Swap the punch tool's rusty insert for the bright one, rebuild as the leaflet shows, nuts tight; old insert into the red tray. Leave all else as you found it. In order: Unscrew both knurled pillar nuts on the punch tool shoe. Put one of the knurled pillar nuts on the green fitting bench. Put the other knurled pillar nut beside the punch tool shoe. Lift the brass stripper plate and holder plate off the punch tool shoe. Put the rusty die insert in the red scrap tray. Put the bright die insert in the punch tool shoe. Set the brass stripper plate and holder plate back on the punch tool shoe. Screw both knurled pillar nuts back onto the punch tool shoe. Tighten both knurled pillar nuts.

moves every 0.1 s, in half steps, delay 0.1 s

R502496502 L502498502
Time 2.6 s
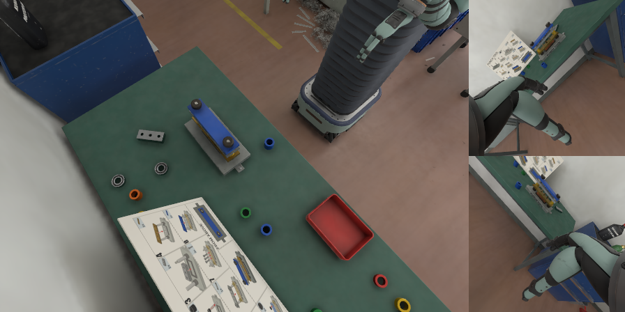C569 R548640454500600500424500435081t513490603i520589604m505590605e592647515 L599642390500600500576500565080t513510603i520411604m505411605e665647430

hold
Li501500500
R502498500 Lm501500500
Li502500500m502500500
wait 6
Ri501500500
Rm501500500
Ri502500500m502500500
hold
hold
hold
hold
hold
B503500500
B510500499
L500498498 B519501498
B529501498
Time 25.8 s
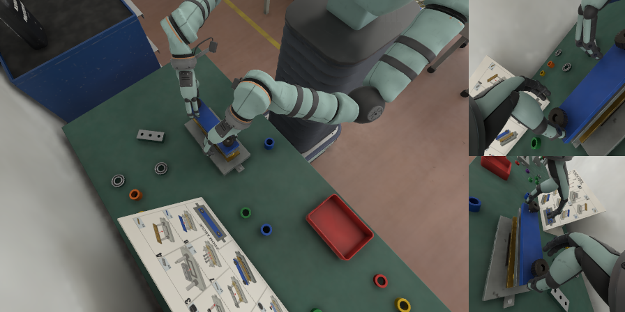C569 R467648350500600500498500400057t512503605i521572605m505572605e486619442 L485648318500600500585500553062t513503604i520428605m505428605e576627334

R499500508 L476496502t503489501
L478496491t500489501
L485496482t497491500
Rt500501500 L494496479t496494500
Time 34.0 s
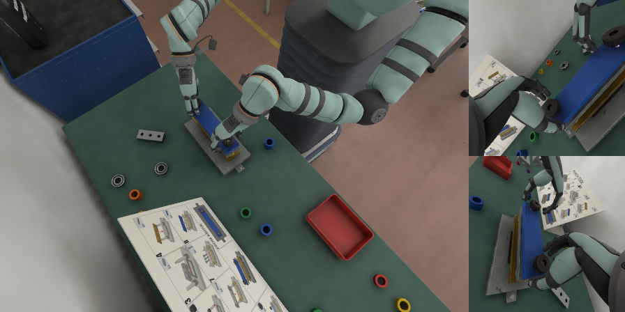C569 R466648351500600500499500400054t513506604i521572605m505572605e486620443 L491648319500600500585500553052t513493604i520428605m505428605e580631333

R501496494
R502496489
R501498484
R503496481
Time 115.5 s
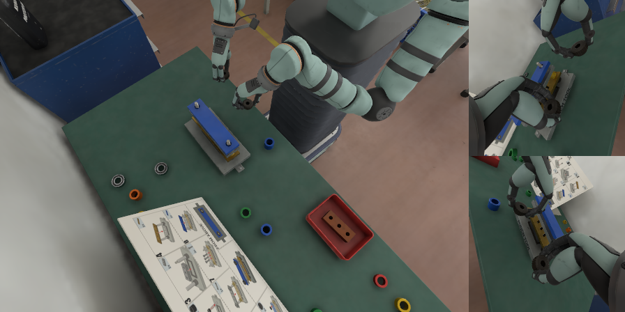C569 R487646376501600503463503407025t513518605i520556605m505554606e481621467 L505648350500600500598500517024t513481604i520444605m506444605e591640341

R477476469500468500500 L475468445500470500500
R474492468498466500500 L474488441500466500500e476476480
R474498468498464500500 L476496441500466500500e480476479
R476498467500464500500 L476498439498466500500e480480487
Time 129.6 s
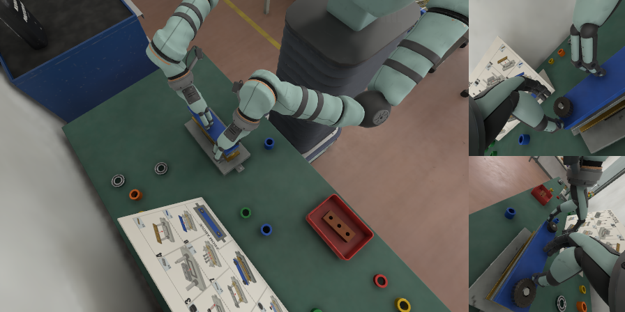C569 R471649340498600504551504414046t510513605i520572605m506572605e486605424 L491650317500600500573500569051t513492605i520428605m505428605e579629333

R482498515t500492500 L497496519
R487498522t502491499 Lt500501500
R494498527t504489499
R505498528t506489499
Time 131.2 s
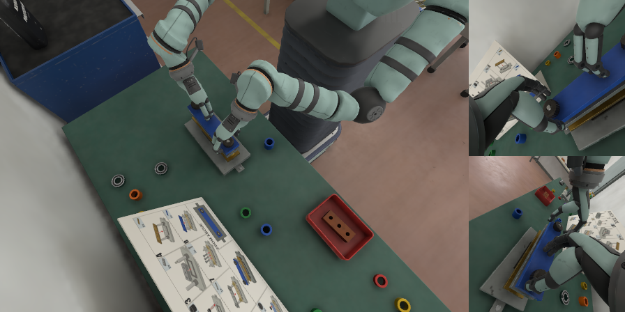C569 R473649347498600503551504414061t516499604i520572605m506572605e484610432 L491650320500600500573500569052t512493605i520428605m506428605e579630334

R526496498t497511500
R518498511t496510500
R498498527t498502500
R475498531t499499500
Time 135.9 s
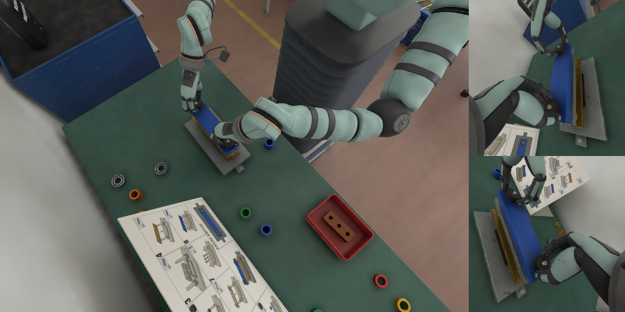C569 R467650351502600503453503412023t510521604i520557605m505557605e483617444 L491650320500600500596500472024t514480605i520443605m504444605e584620320

R500496502502560500500 L502496502500560500500
R500496502500562502500 L502496502500562500500t499473489
R501496504500564502500t509527489i498486495 L500496502500562500500
R499496504500562500500 L500496502500560500500
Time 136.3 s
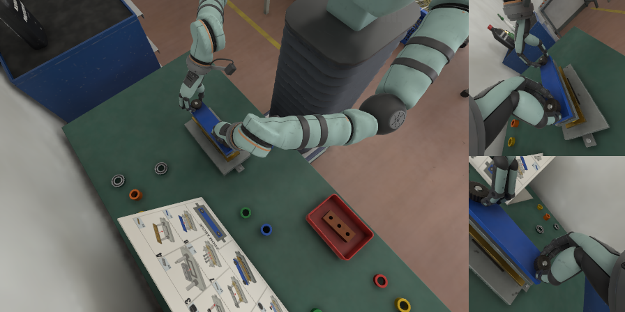C569 R467650351502600502418503443023t507521604i520557605m505557605e488620437 L491650320500600500573500432023t516480604i520443605m504445605e576614320

R501496504500546500500 L503496504498544500500t496473490m501513495
R503496504502530500500t513528490 L503494504498528500500
R504496501502522500500 L503494504500522500500
R502496502500498500500 L503496504500498500500
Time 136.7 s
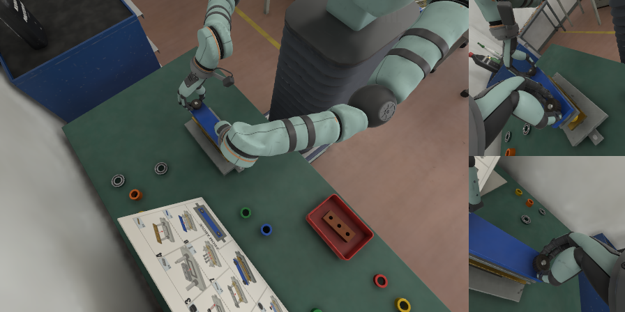C569 R466650351503600502406504466021t506522603i521556605m505555605e492622432 L491650320500600500554501416023t516480604i520443605m505445605e570609322

Rt515527489i497486495m500488495
Lt494473490m500512495
hold
Rt515528489
Rt513524492i497487496m499490496 Lt497476492i498513496m500510496
Rt506510498i498495499m500496499 Lt498490498i499505499m500504499
R504494501t499500500i500501500m500501500 L504494501t500501500i500499500m500499500
Rt500499500i500501500 Lt500501500i500499500
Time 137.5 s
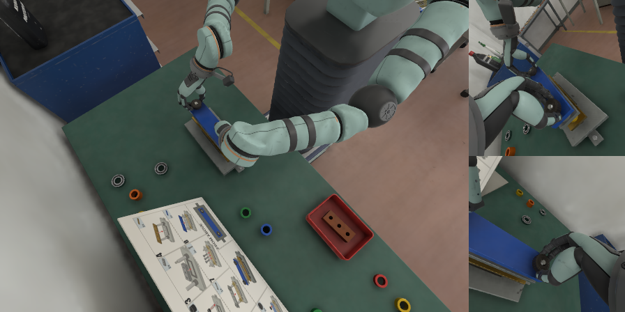C569 R466650352503600502408504461023t507521604i521557605m505556605e491621433 L491650320500600500558500419025t515481605i520443606m505444606e571610321

R502494502t501498500i500501500m500501500 L504494501500498500500t500501500i500499500m500498500
Rt501498500i500502500m500501500 L504494501500472500500t500502500i500498500m500498500
R504494501t501496500i500504500m500505500 L502494502500438500500t499504500i500496500m500496500
Rt504491500i499510500m500510500 L502496502500422500500t499508499i500490499m500490499
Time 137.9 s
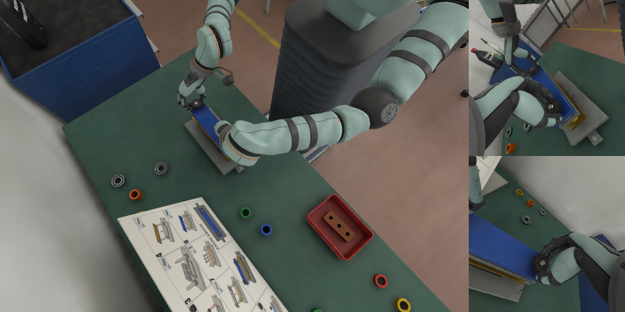C569 R466649352503600502408504462028t507518604i521559605m505558605e492621433 L491649319500600500570500429030t515483605i521440606m505441606e577614320

Rt504493500i499508500 L504498501500418500500t498506500i500493500
Rt504496501 L502496502500418500500e537532502
Rm500502500 L501496504500418502500m500498500
L499498504500416500500t499500500i499500500
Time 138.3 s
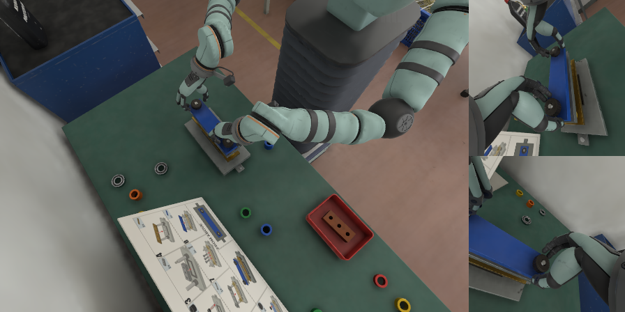C569 R467649351503600502408504462044t511511604i520568605m505567605e492621433 L491649319500600500597500476045t514490604i521432606m505432605e584619319

Rt501500500 L498496502500416500500
L500496502500418500500e482524537
L502498502500420500500
L503498504500444500500
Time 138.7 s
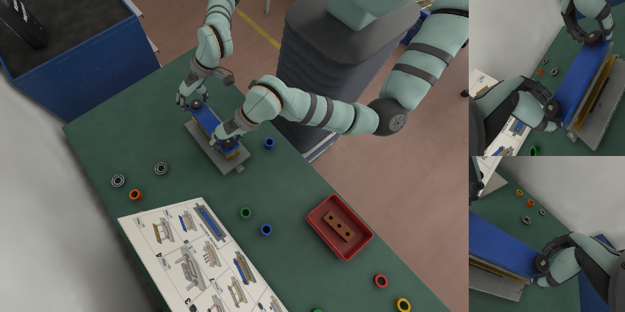C569 R466649351503600502408504462044t512511605i520568605m505567605e492621433 L491649319500600501589500545045t513490604i520432606m505432605e583626327

L501498504498478500500
hold
hold
hold
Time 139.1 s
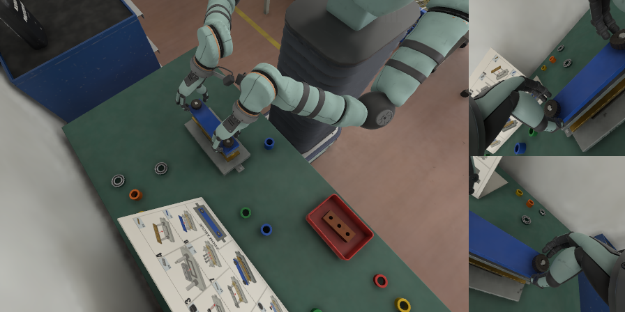C569 R466649352503600502408504462044t512511605i520568605m505567605e492621433 L491649320499600500580501560045t513490604i520432606m505432605e581627329

hold
L502498502t500495500i500504500m500504500
L502500502i500505500m500505500
Lt500495500i500505500m500505500
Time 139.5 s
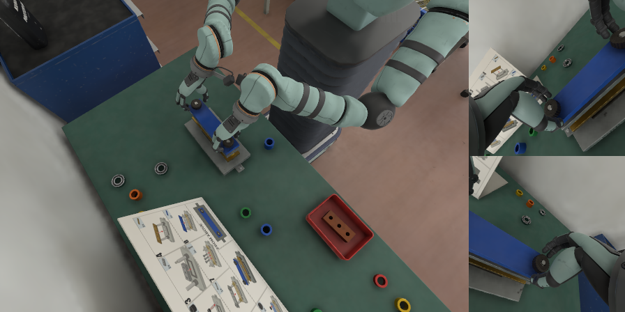C569 R466649352503600502408504462044t513511605i520568605m505567605e492621433 L491650320500600500580500560039t513487604i520435606m505435605e581627329

Lt500496500i500506500m500505500
Lt500496500i500506500m500505500
Lt500496500i500506500m500505500
Lt500496500i500506500m500505500
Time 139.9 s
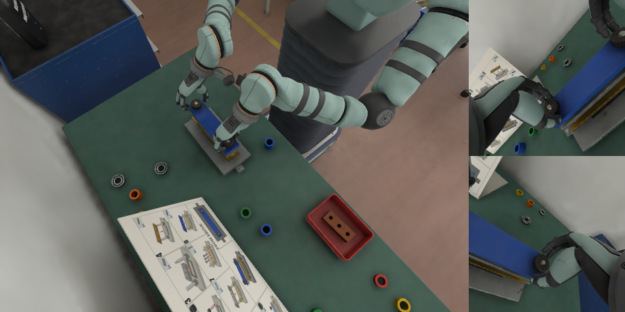C569 R466649351503600502408504462044t513511605i520568605m505567605e492621433 L491650320500600500580500560028t513482604i520441606m505441605e581627329

Lt500496500i500501500m500505500
Lt500490498i499506498m500504498
Lt501479494i499512496m500509496
Lt502478493
Lt502481494
L502496502500504500500
L502496502500526500500
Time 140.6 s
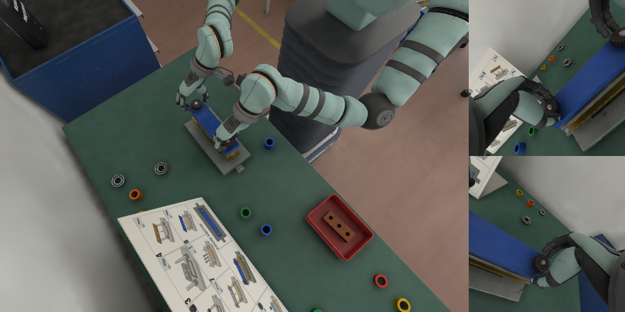C569 R466649351503600502408504462044t513511605i520568605m505567605e492621433 L491650320500600500580500560024t513480604i521443605m505443605e582627328

L502496502500550500500
L501496504500560500500t500479493i498512496m500510496
L501496504500562500500t498476492i497514496m500511496
L503496504500562500500t497474490i497515495m500512495
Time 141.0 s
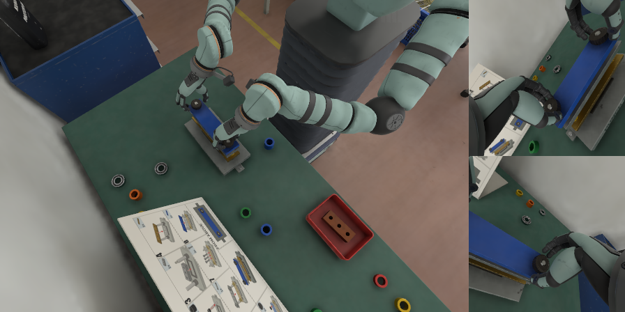C569 R466649351503600502408504462044t513511605i520568605m505567605e492621433 L491650319500600500595500532023t518479604i521443605m505443605e585625323

L503496504500564500500t495474490
R501496504 L503496504500564500500i499516495
L503496504500558500500t492475491m500511496
L503496504500536500500
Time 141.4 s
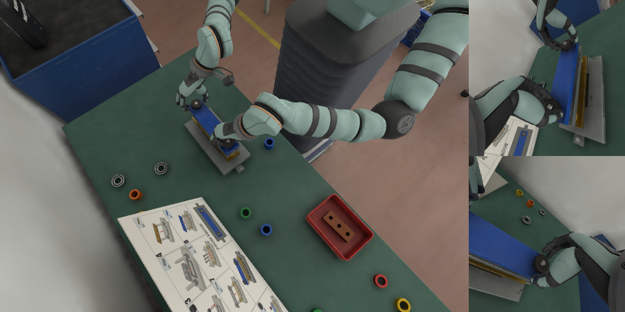C569 R466649351503600502408504462044t513511605i520568605m505567605e492621433 L491650320500600500598500480022t521478604i519443605m505444604e585619318

L503494504500514500500t489475491
hold
Lt487476490m501511495
L502496502
Lt486476490
Rt500495500i500505500m500506500 Lt495488497i499508498m501506498
R502496502t500492500i500508500m500509500 L502494502t501500500i500501500m500501500
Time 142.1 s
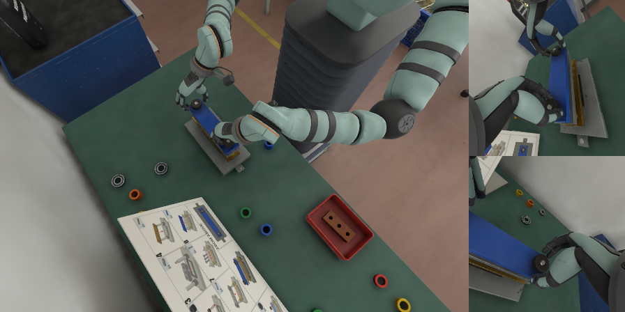C569 R466649352503600502408504462045t513511605i520568605m505568605e492621433 L491650320500600500596500471021t522477604i520444605m504444605e584618318

R502494502m500507500 Lt500501500i500499500m500499500
L502492502t499501500i500499500m500498500
R503480504 L503482504t498502500i500498500m500498500
R503458504 L503462504t498502500i500498500m500497500
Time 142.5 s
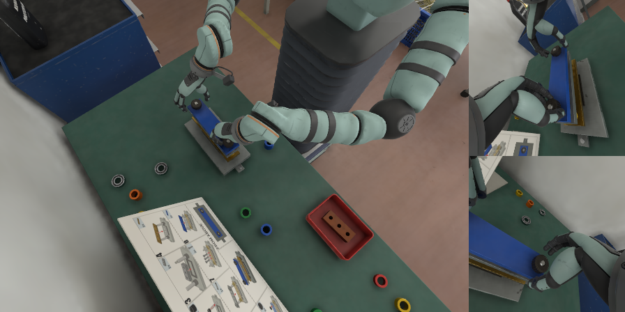C569 R466649351503600502408504462059t512503605i520576605m505576605e492621433 L491650319500600500595500470025t523479604i520441606m504442605e584618318

R506444511498494500500 L509446503500498500500t495509500i500492500m500491500
R513440528498484502500 L521438505500492500500t494513501i500487500m501486500
R520448545500476502500 L538442508500484500500t493515500i500486499m501485500
R526466559500470500500e482514554 L559460513500474500500t495510500m501491500
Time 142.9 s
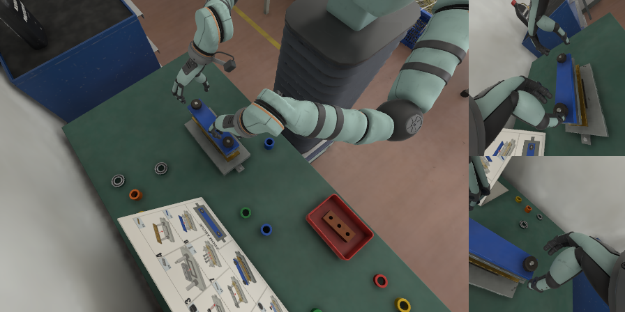C569 R468637355502600501411502454060t512503605i520576605m505576605e490622436 L494638320499600500597501474046t518490605i520431606m504430605e588614313

R531478566500464500500 L573476514500468500500
R531482568500462500500 L577482514502468498500t498502500i500498500e563510486
R531484568500464500500 L575484514502468498500
R529486566500464500500 L573484514500466498500
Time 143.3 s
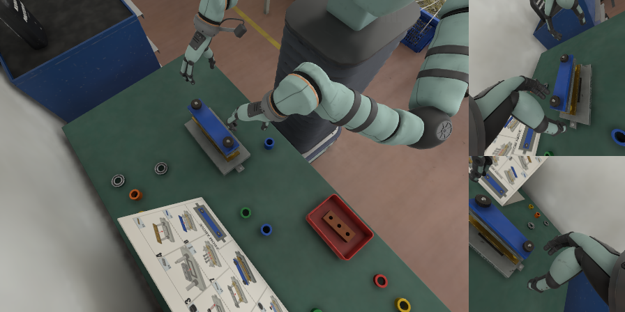C569 R475632369501600501427501432060t512503605i520576605m505576605e487625451 L510633323500600500600500498060t514497604i520424605m505424605e602615309

R528486562500464500500 L571484513500468498500
R525486557500468500500 L562486510502474500500
R522490545500476500500 L550488510502480500500
R515492530500484500500 L534492507500486498500
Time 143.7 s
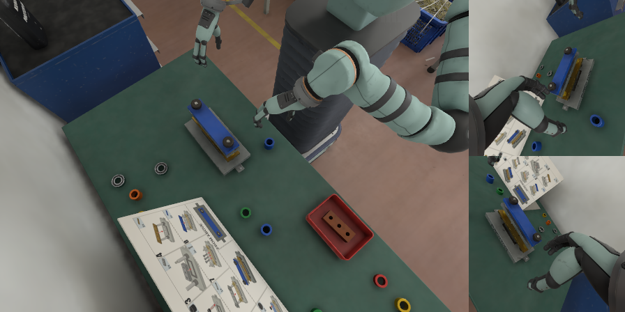C569 R480630382500600500446500416060t512503605i520576605m505576605e486626464 L524630325499600500598501520061t513497604i520424605m505424605e613613307

R509494517500490500500 L519496503500492498500
hold
R500498502
R500498502
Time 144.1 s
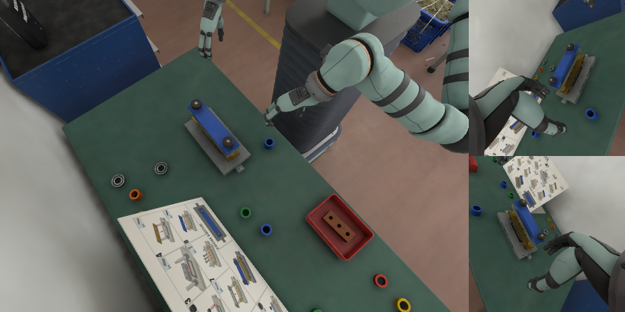C569 R482629385499600500451500413060t512503605i520576605m505576605e485626466 L528629326500600500597500525061t513497604i520424605m505424605e615612306

L502496502
hold
hold
hold
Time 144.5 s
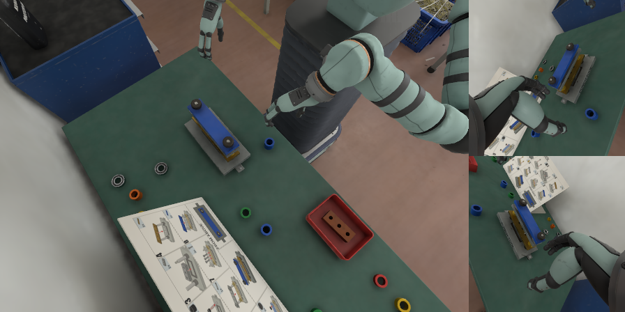C569 R482629385500600500451500413060t512503605i520576605m505576605e485626467 L528629326500600500597500525061t513497604i520424605m505424605e615612306

hold
hold
hold
hold
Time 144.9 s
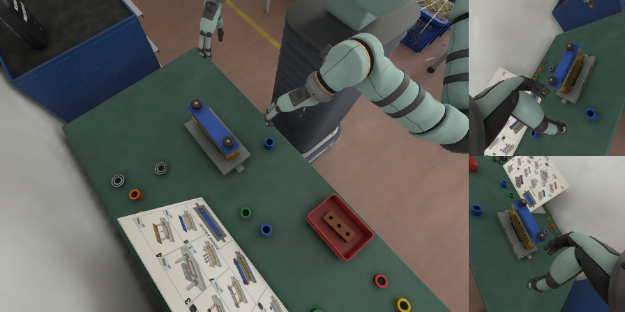C569 R482629385500600500451500413060t512503605i520576605m505576605e485626467 L528629326500600500597500525061t513497604i520424605m505424605e615612306

done
